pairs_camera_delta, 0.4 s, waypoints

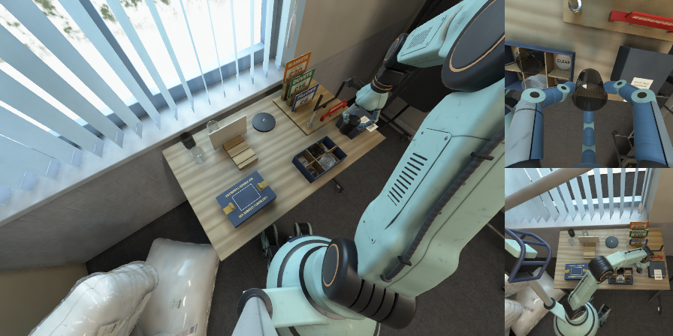R 399 -190 662, 0 42 91, 97 -21 10, 48, tips 0 -30 146, 28 17 146, -29 16 146. Base. Camera 691, 0 -42 -91

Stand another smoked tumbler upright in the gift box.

position x=-28 y=+70 z=-33 rotation rx=-0.2 ry=+9.2 rz=+19.9 grip=-15 thumb thumb_x=+0 thumb_y=+16 thumb_z=-6 index index_x=-20 index_y=-12 index_z=-9 middle middle_x=+22 middle_y=-11 middle_z=-9 | base forward=+0 left=+0 turn_left=+0.0
